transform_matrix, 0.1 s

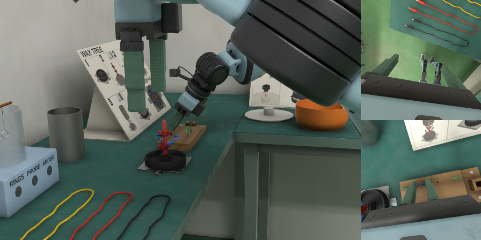R 567 -421 47, 57 -5 -82, -9 -100 0, 25. L 459 259 292, 0 0 -100, 0 -100 0, 110. Base. Camera 309 859 416, 17 -95 -26, -98 -17 -2
right matrix: 0.815 -0.088 0.572 0.567 -0.071 -0.996 -0.052 -0.421 0.574 0.001 -0.819 0.047; gripper: 0.025
left matrix: 1.000 0.000 -0.001 0.459 0.000 -1.000 -0.002 0.259 -0.001 0.002 -1.000 0.292; gripper: 0.110
base: 0.000 0.000 0.000

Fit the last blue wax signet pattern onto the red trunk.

right gripper: 0.022
